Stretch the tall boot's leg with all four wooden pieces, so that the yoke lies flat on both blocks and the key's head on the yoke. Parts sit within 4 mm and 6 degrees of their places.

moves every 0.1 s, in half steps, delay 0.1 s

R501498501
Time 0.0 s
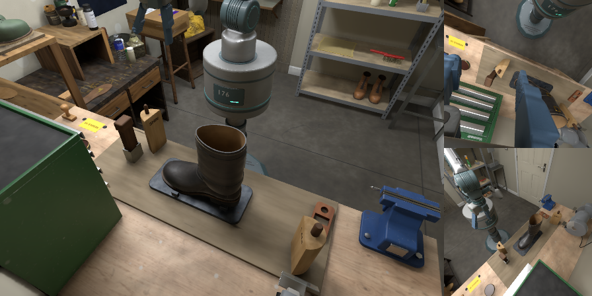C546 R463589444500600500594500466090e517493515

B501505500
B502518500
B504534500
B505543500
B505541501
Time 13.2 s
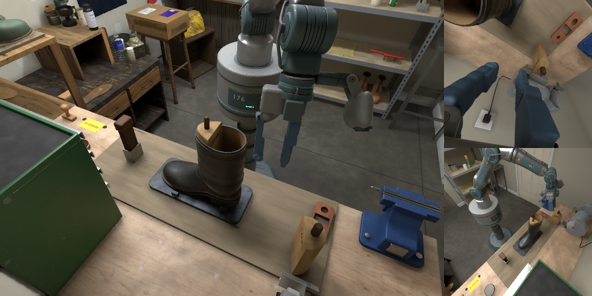C546 R537607335493594466598501482037e541519448

R581550437493472499500
R577552438496472499500
R567556445496478499500
R554558455496486499500
R531550477
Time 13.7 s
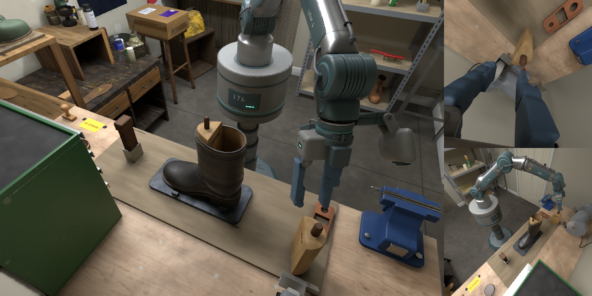C546 R557620318501593462600501505041e548535434

R513538493
R499520501
hold
hold
hold
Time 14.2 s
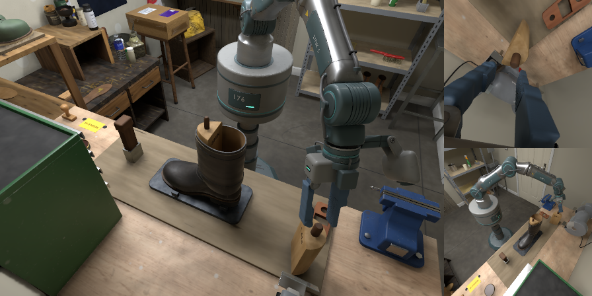C546 R561629314503592461600500508041e550541430

hold
hold
R496496504
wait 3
R500512503
R500528503
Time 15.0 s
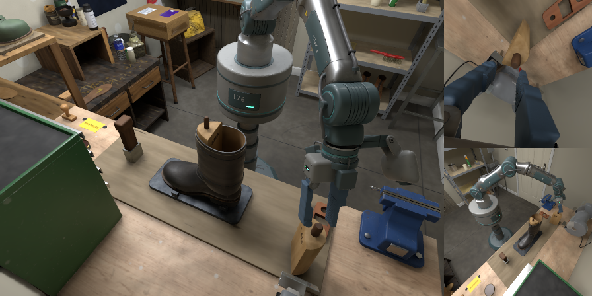C546 R561629314503592461600500508041e550541430

R499542504
R499544504
R499538504
R499528504
R499514504
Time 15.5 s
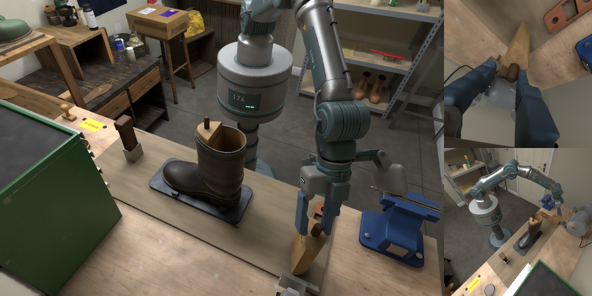C546 R561640314503592461600500508041e550544428

R499504504
hold
R500496503500498500468
hold
hold
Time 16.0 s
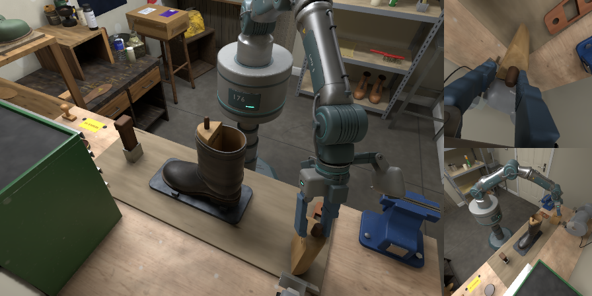C546 R561641314503592461600500509035e551545428

hold
hold
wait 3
R499476504
R497452506
R494418506499502499500
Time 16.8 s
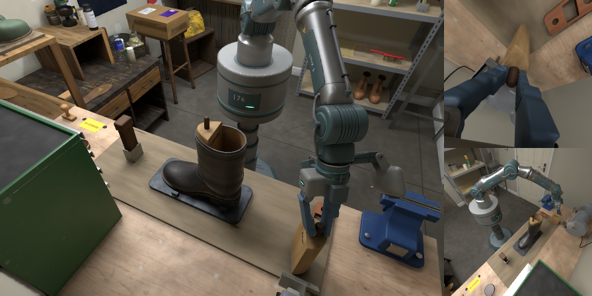C546 R561640314503592461600500509020e551545428

R489396511499504499500
R482382519499506501500
R474382527499508501500
R467386534500508500500
R460388539499510499500
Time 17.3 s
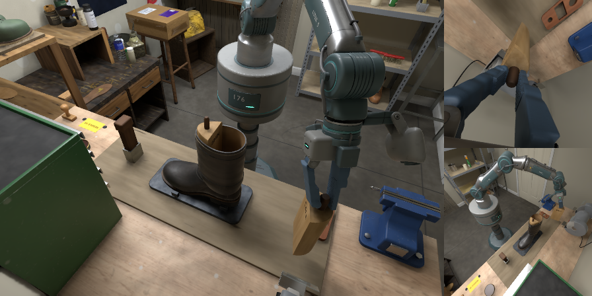C546 R557615318501592461600500504020e549533435

R454394545500510500500
R451398550500510500500
R447402555500510500500
R443406556500510500500
R439410560500510500500
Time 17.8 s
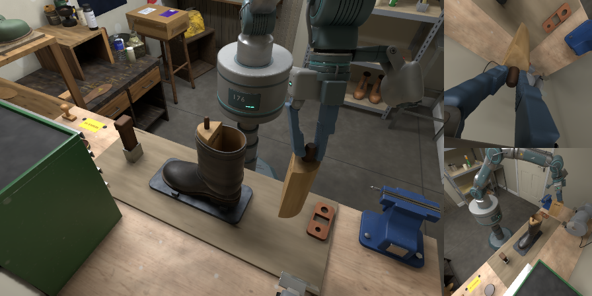C546 R546590330499592461600499495020e544519448

R437412562500508500500
R435416565499508501500
R433418566500510500500
R432422568500510500500
R430426569500510500500
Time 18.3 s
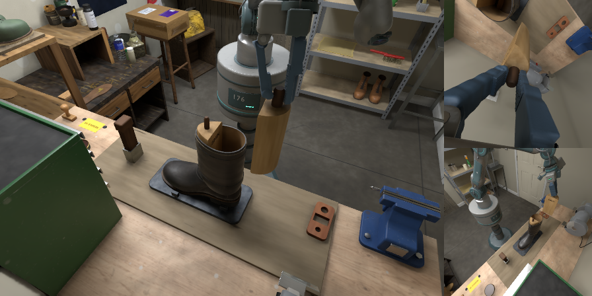C546 R530570345496592461599499487020e539507464

R429438570500508503500
R432454568501508501500
R444486555
R460516539500504500500
R478536523
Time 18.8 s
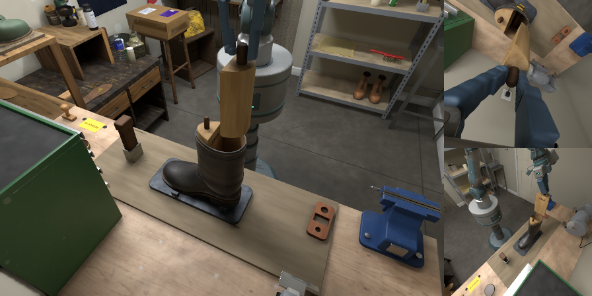C546 R514560360494592461598499482020e535500478

R492534511
R500520506
hold
hold
R499494504
hold
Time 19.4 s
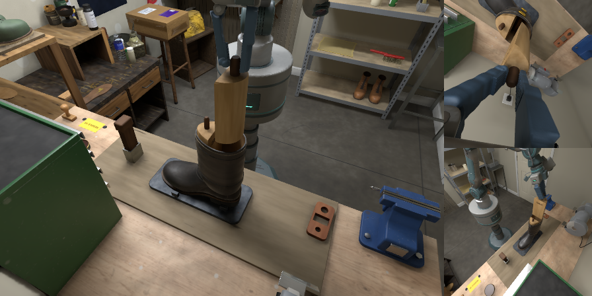C546 R513566362493592461598499481020e534499480

R500506503
R500524503
R500542503500502500500
R500548503
R500558503
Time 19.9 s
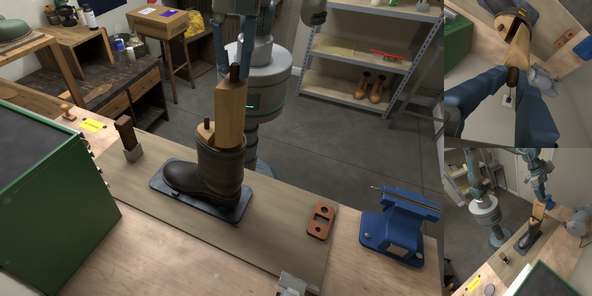C546 R512571362493592461598499480020e534500480

R500576503
R500596503
R501606504
R501598504
R503584503
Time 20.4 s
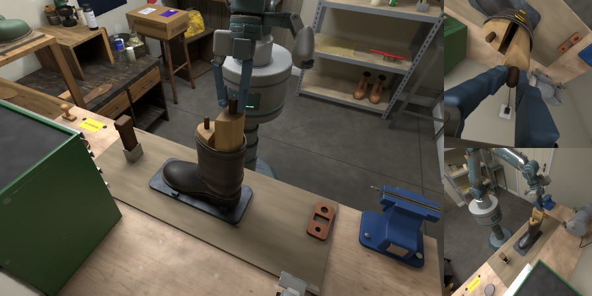C546 R512593361493592461598499480020e534502475

R504564501
R504546501
R501526504
R499510504
hold
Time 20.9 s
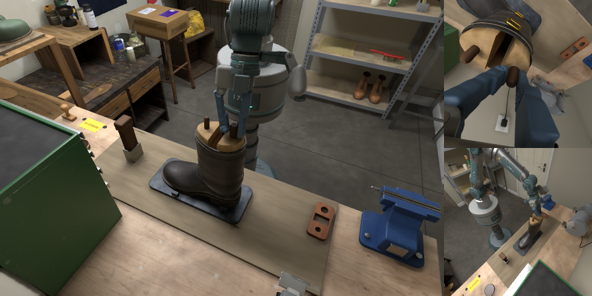C546 R513609361493592461598499480020e533505469

hold
R500496503500500500515
hold
hold
hold
hold
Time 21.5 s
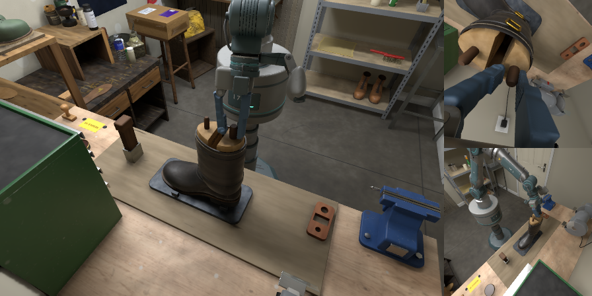C546 R513609361493592461598499480035e533505469

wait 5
R500500503
hold
hold
hold
R503474503
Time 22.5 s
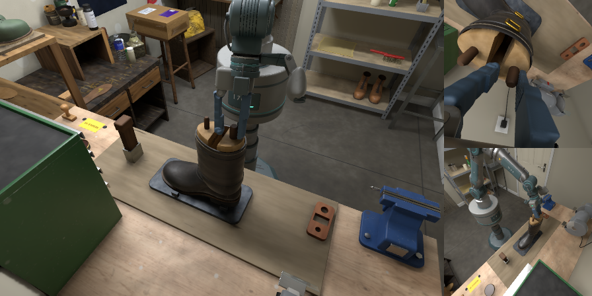C546 R513610361493592461598499480035e533505469

R507450501500498500500
R514424500500494500500
R525418500503488500503
R548420494507474498500
R572434489513458498506
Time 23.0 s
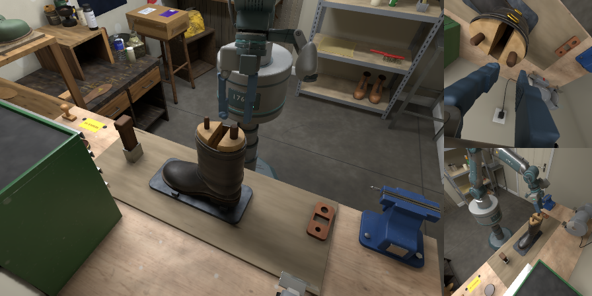C546 R517596361495592462599499486035e534503473

R585454487514446500500
R586472489516442501500
R585486490517442503500
R583492489517442503505
R583502489516440504500
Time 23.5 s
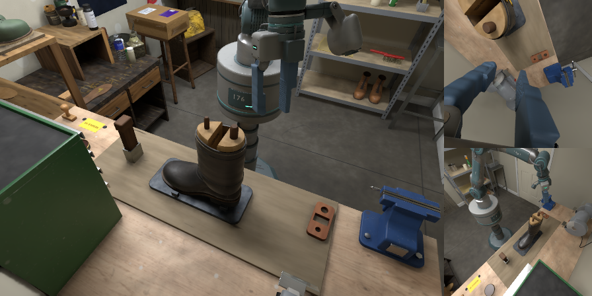C546 R536587357508596474596499527041e538505467

R582508490514440505503
R578520492514442508500
R572532492513442510503
R562548493511442511500
R552556495511442511500
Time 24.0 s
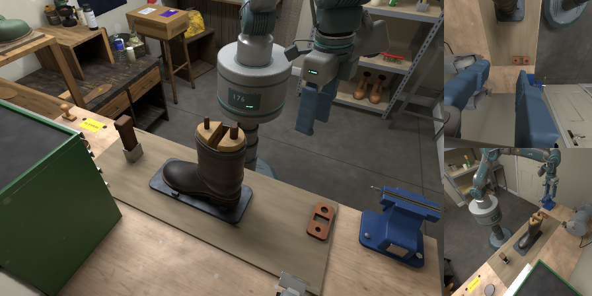C546 R558592353510599494566498575052e545515453

R542564497510442513500
R535570498507442513505
R530574498506440514500
R524574498503440514503
R518576498502442516500
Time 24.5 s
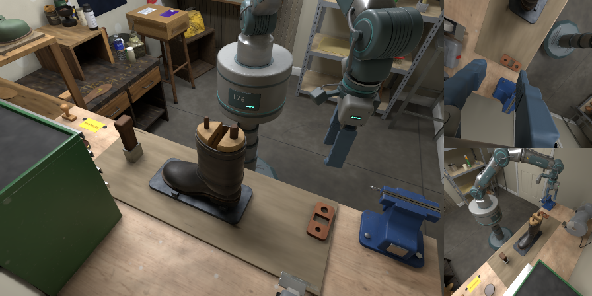C546 R568610352498600504521496598060e553526442

R514578500500442517503
R513578498499442516500
R511578497496442516503
R507580498496442516500
R507580498493440516500
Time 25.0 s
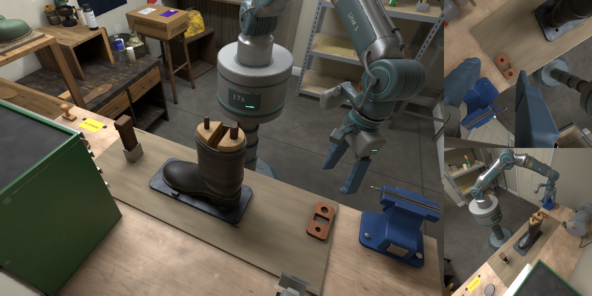C546 R571631350483599499470496595066e560532438

R506578497493440516500
R504578499492442514505
R503582497490442513500
R503590497487442510500
R503598497489452509500
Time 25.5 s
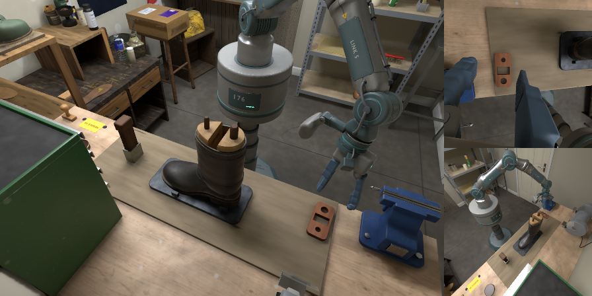C546 R573652349476595482427495568071e566536437

R503600500492464506500
R501582501494480503500
R499556501497492500503
R497526503497500500503
R499508504500500500503
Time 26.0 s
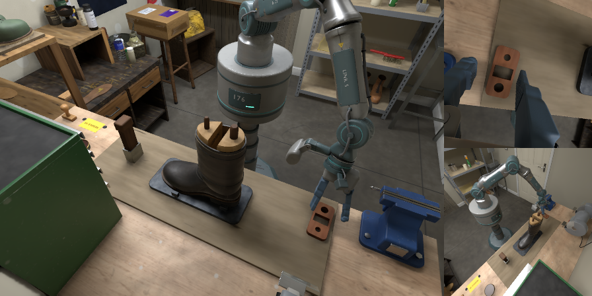C546 R573672348478593472414495551073e568544432

R500496503500500500500
hold
hold
R497498503
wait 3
R500518503
